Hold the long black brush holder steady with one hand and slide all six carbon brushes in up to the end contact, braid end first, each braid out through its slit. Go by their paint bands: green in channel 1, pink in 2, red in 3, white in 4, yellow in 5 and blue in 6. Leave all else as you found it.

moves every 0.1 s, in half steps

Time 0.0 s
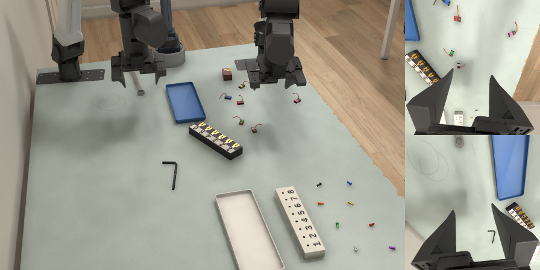C536 R455663526501600501599499512075 L535663518499600500600501510075

R500500500500500500491
R514506486492492498500
R538516463476482497491
R565530443462466494500
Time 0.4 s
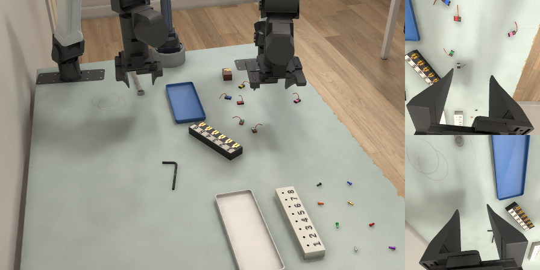C536 R456663526501600500599499513057 L535663518499600500600501510075

R595548430447452489496
R626560422439438483500
R649564416431430476500
R649566421432430473500
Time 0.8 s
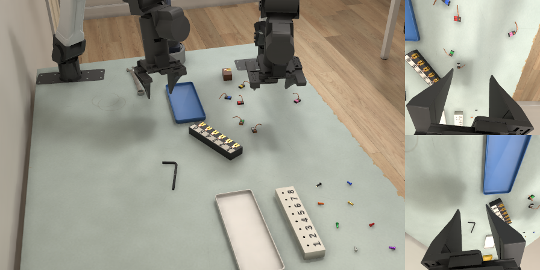C536 R470668520511597479593498536053 L535663518499600500600501510075

R642568428435432474500
R621566437443442475500
R596562449454452480500
R569554459464464485500
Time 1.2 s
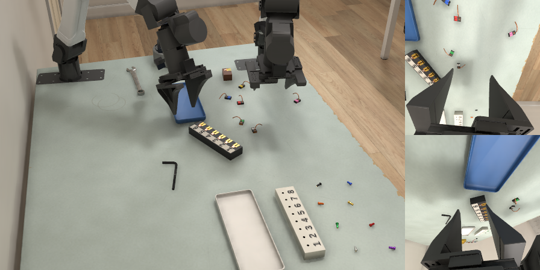C536 R484676514527589464581499558053 L535663518499600500600501510075

R544542469
R528532477
hold
hold
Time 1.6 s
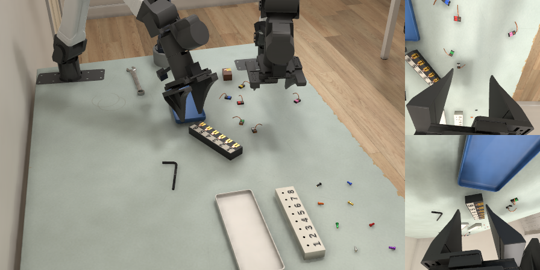C536 R488678511533585459577500564053 L535663518499600500600501510075

hold
R504522499
R509530503501498497500
R519538507503500493500
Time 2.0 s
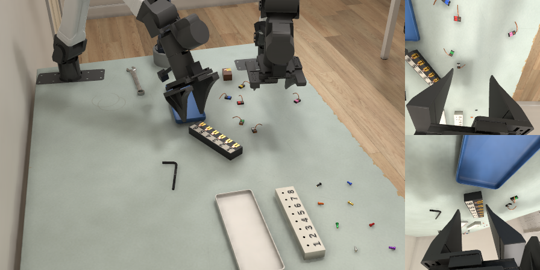C536 R489678510535584458577500564053 L535663518499600500600501510075

R518552510
R517562511
R513564513
R509560513
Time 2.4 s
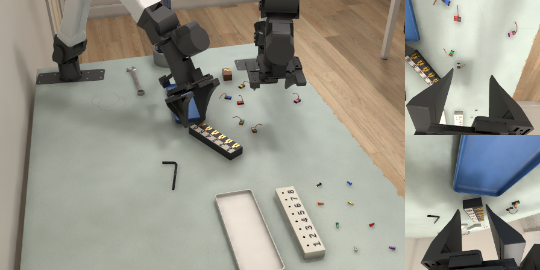C536 R490683511536583458577499564053 L535663518499600500600501510075

R508550512
R508538509503500498500
hold
hold
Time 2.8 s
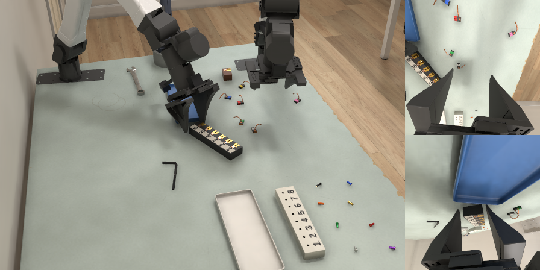C536 R490686511536583458577499564053 L535663518499600500600501510075

hold
R506522508504498499500
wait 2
R504522509504498499491 L500500500500500500491
hold
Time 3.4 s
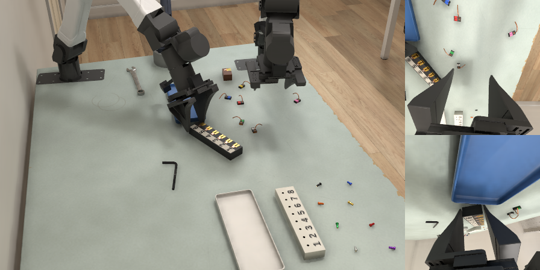C536 R490686511537583458577498564044 L535663518499600500600501510073

R503520508503498501491
L500500500500500500491
R503520508503500501492
L500500500500500500491
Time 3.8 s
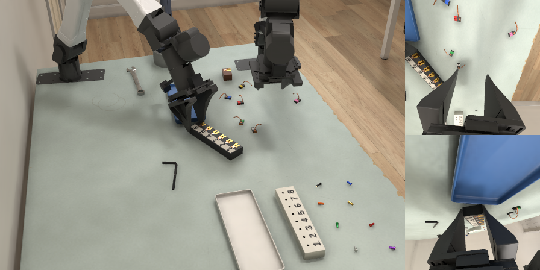C536 R490686511537583458577498564040 L535663518499600500600501510048

hold
L500500500500500500491
hold
L500500500500500500491
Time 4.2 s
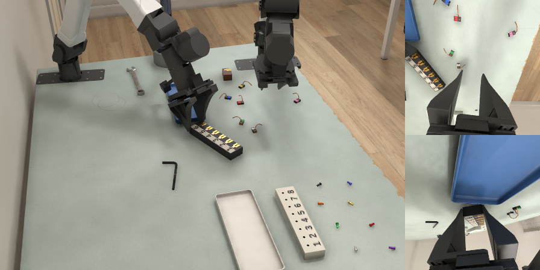C536 R490686511537583458577498564040 L535663518499600500600501510030

hold
L500500500500500500491
hold
L500500500500500500496
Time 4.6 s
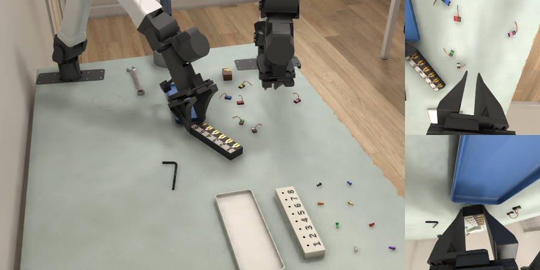C536 R490686511537583458577498564040 L535663518499600500600501510021

R503516508 L503502501500504500500
R502492506 L520506501495522496500
R499466503502502499500 L539516505490544492500
R495446503500508500500 L558532522491570489500
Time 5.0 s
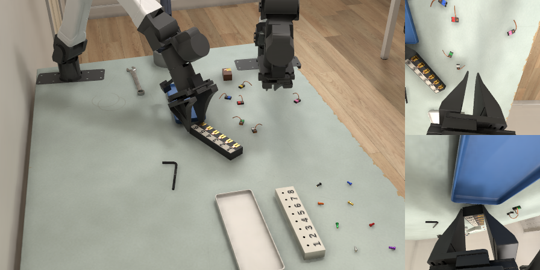C536 R490686511537583458577498564040 L537664518499600501600501504017

R484432505498520501500 L574544540491592487500
R464428519498540501500 L587550555493608486500
R442430536497562502500 L593556565495618484500
R423436558494590502500 L591562569497618485500
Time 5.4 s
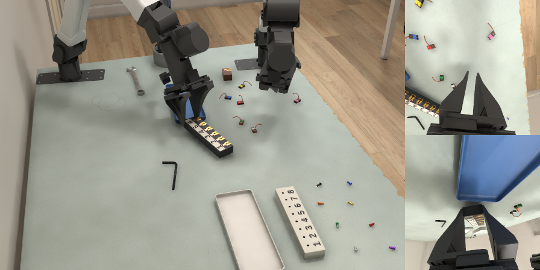C536 R486682514529586457584499554040 L546672529504600502594497465017

R405446582493612500500 L583564568500610486500
R385462605494632502500 L570556555501590490500
R371474616492646503500 L555546540499570491500
R370478615489650502500 L539530520496550493500
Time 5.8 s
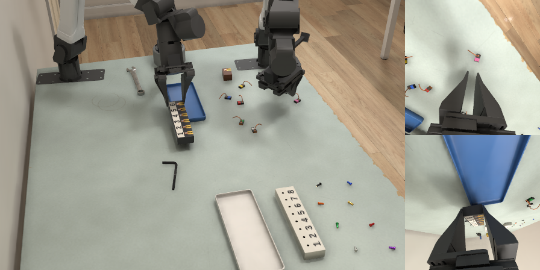C536 R475678528506587450599501512040 L554680540508600505574497433017

R373476605487648502500 L528518506494532494500
R389484590486632500500
R407498573487614499500
R430520553487588499500
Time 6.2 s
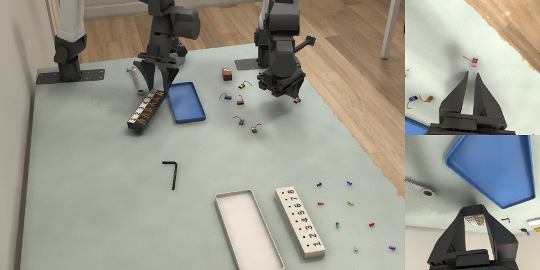C536 R463679542479586454592502461040 L556682540510599504567496426017

R453538534487564499500
R469546515488542500500
R482546505 L509496499496502498500
R489542498492516503500
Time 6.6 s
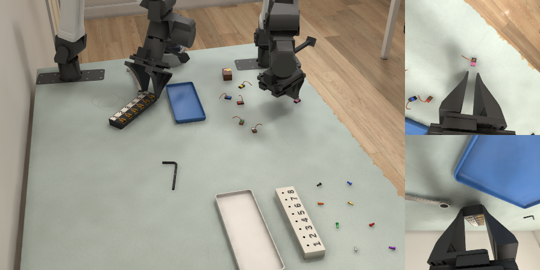C536 R458684546469585457582501443040 L556682540510599503567496426017

R493536497
R496530501 L507496500
R498532504
R498538511504504502500
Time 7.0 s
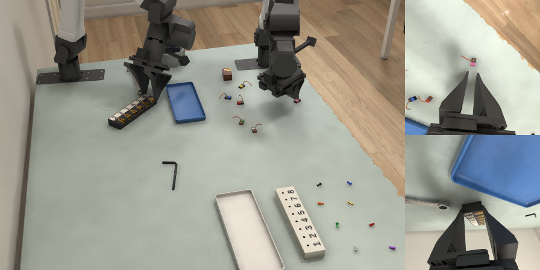C536 R458684545468584456581500442039 L556682540510599503567496425017

R498544518510504501500
R498552526514506500500
R499558532519506500500
R500558533
R499558532519506500500
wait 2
L511504498493502497500
L513512498492502496500
L516522502495502496500
L516530506498502497500
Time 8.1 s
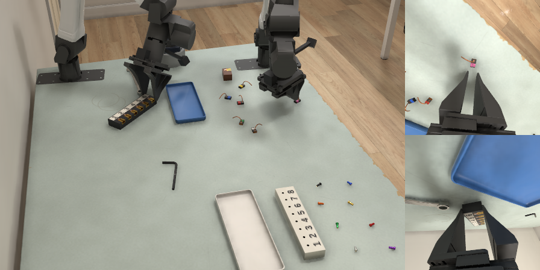C536 R458684545468584456581501442039 L556683540510599503566495425017

L516532506499502496500
L514530507502502496500
L514526507
L512522507
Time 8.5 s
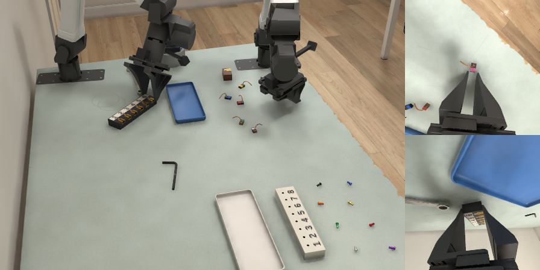C536 R458684545468584456581501442039 L557686541510599502566495425017

hold
hold
L508512504503500498500
hold
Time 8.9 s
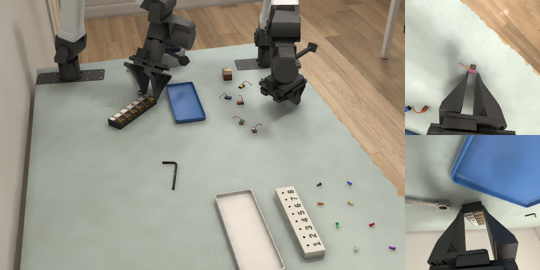C536 R458684545468584456581501442039 L558687541511599502566494425017

L508510504503500498492
hold
L508508504503500498497
hold
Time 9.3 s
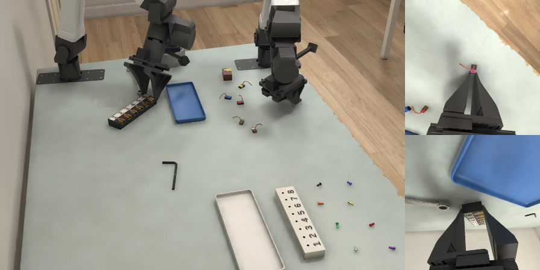C536 R458684545468584456581501442039 L558687541511599502566495425009

L508506504503500498496
L505486504502498499500
L502466503502494499500
L486450500501482504500
L463438491500468507500
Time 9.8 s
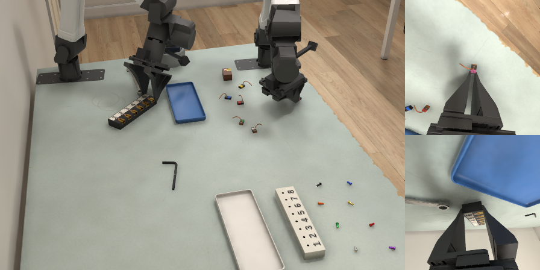C536 R458684545468584456581500442039 L558686542511599504567496426009

L435434471498448511500
L406438456497430514500
L375452446501412516500
L348470440505400518500
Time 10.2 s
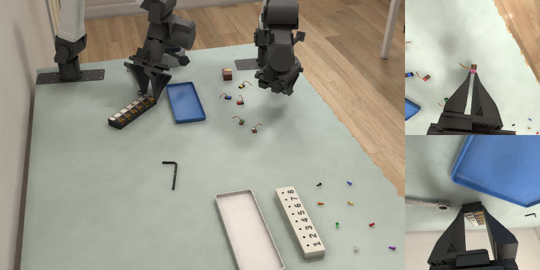C536 R458684545468584456581501442039 L550677535506600500580495440009

L325486445510390519500
L307492450513386520500
L295496458517384518500
L291496463521382517500
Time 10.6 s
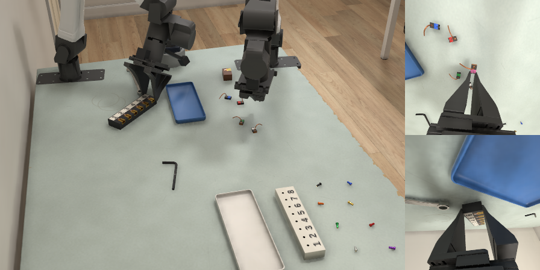C536 R458684545468584456581501442039 L525676525496600502598504481009

L291498466524382515500
L292498467529380512500
L293500466531382511500
L293504466534384509500
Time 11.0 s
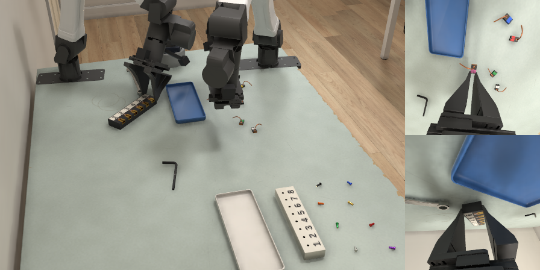C536 R458684545468584456581501442039 L499676518488599505596511524009

L297510471536390507500
L300516481536398507500
L308524492537408505500
L317530503534422504500
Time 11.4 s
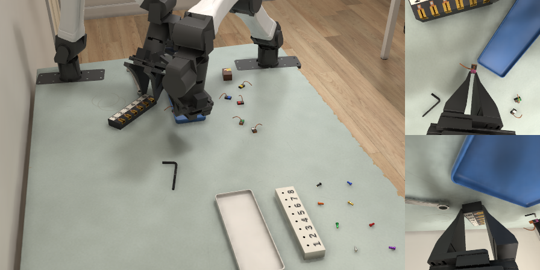C536 R458684545468584456581500442039 L473677514480598508579511560009

L335536511529438505500
L357540515523452506500
L391538519
L424530519
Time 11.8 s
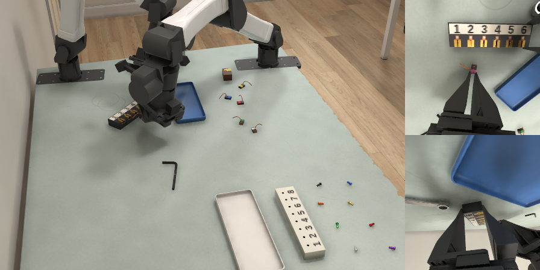C536 R458684545468584456581501442039 L454681516476596512567507574009

L448522512
L467516505
hold
L483512497
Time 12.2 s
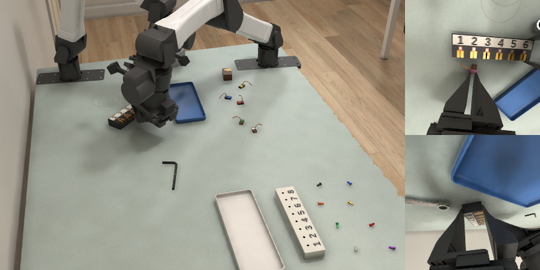C536 R458684545468584456581500442039 L451682518476596514563505577009

hold
hold
L482496505501498509500
L477482513499500513500
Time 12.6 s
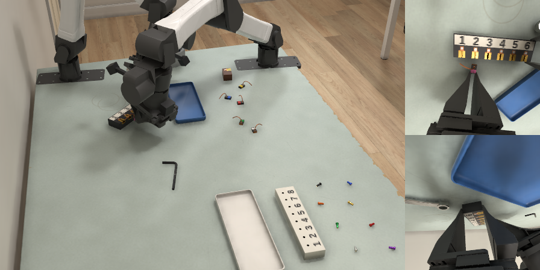C536 R458684545468584456581500442039 L450682517475596513562506578009

L476480518500500514500
L476478525502500513500
L473464520500500514500
L470456513
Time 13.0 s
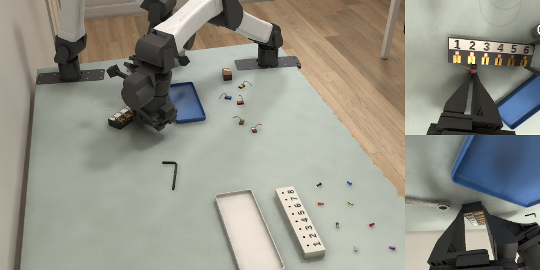C536 R458684545468584456581500442039 L449684520474595516563504578009

L474458508495500515500
L478466507
hold
hold
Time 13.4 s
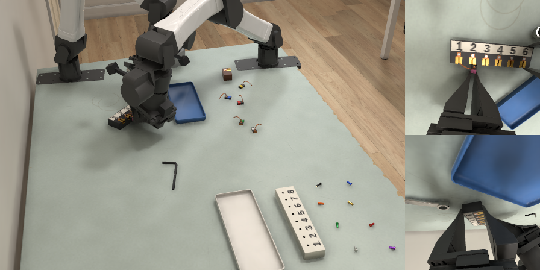C536 R458684545468584456581500442039 L449683520472595515562506578009

L492472498497500509500
L500470488496502508500
L496462486492502510500
L486454486490502514500
L474452493
L467454500493502514500
L465454501
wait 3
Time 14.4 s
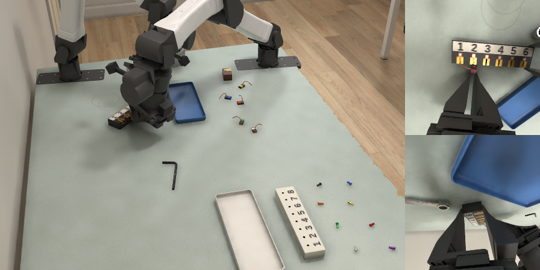C536 R458684545468584456581500441039 L448683520472595514562507578009

L472458502
L478460500496502512500
L491464494497502509500
L502470492497502507500
L496480498501504504500
L491490508502504503500
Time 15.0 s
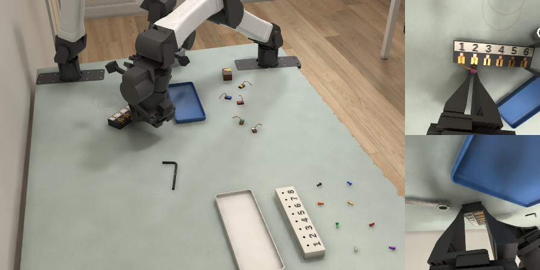C536 R458684545468584456581500441039 L448682519471595513562508578009

L484496515507504503500
L483502518508502502500
L485504517
hold
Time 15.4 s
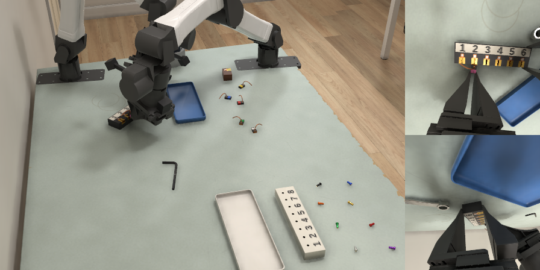C536 R458684545468584456581500441039 L447680520471595514563508577009

L487510513507500500500
hold
hold
L508512502
L519512497504500499500
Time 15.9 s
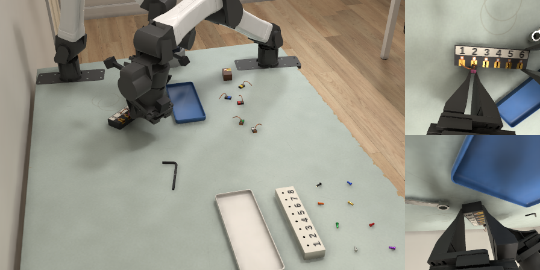C536 R458684545468584456581500441039 L447680520470594514563508577009

L525528491504500495500
L524544489502500492500
L512548497502498492500
L500548507503498491500
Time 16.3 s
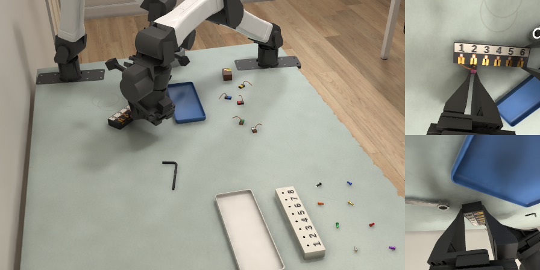C536 R458684545468584456581500441039 L448681519471595514563508578009

L491546515504500492500
L489540519
hold
L491534515
hold
hold
L501532504504498495500
L507530496504496495500
L499532503504498495500
L492532510504500495500
L489532512
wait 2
L502534503
L511534498
L503534505505500497500
L494532513
L491532515
hold
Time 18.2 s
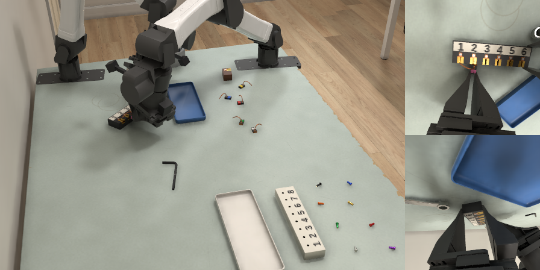C536 R458684545468584456581500441039 L448682520471595515563507578009

hold
L503532505
L509532499
L503532505
L493530512
L490530514
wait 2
L501528504502500496500
L509526499501500497500
L503526505502500496500
L494528513
L491528515
L491528515501502494500
hold
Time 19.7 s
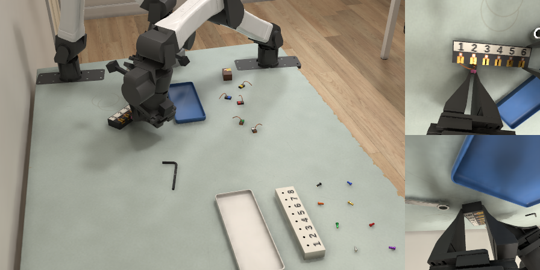C536 R458684545468584456581500441039 L448682520471594516562506578009

hold
L495524511500504493500
L498518508500506493500
L494518509500504493500
L489516509501502494500
L489518509
hold
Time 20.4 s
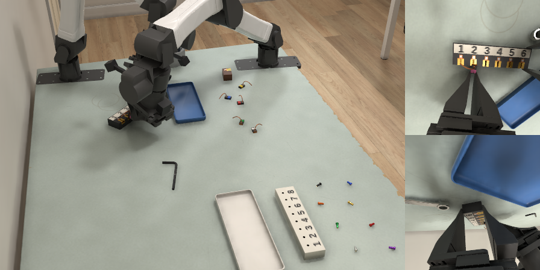C536 R458684545468584456581500441039 L447682520471595515563507577009

hold
L510518501503500493500
L523520495
L519528504506500491500
L513534513508500490500
L503532519
L497530521506502491500
hold
hold
L516526506
L528524498504500492500
L522522497503502493500
L513522498
L501520509
L494520516
L491518515
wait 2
L511518502
L524518493503498493500
